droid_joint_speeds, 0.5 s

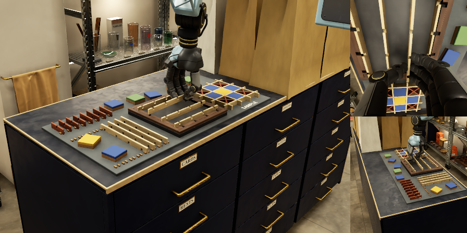R joints -44 85 -53 107 101 48 -63, 674 -2 64, 10 -5 -99, 99 -6 10, 0, tips 0 -12 175, 30 11 178, 0 11 178, -30 11 178. Torso joints 859. Base. Camera -117 997 574, 58 -70 -42, -76 -65 2

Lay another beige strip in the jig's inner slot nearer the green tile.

[0.00, 0.01, 0.02, -0.01, 0.01, -0.01, -0.01, 1.00, 0.000, 0.000, 0.000, 0.000, 0.000, 0.000, 0.000, 0.000, 0.000, 0.000, 0.000, 0.000, 0.000, 0.000, 0.000, 0.000]
